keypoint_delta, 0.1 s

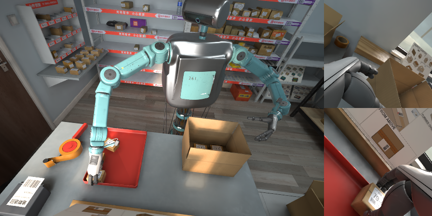R -269 753 334, -11 99 0, -6 0 -100, 49, tips 15 14 124, 21 78 125, 4 78 126. L 529 569 529, -97 26 0, -7 -27 96, 96, tips 15 12 123, 21 -106 124, 4 -106 126. Base. Camera 797, 4 66 75, 100 -6 0

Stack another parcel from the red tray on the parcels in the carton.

R500500500499500485501500517t501516498i500489498m500492498 L500500500t500500500i500500500m500500500 B500500500
